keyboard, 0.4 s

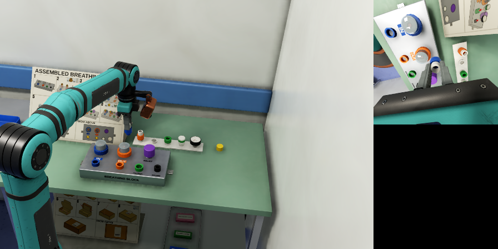R -184 886 1251, 1 100 1, 12 -1 99, 21. Base. Camera 1845, 3 57 82, 100 -5 0

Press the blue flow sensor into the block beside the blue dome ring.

> a64 f13 s63 q9 x6
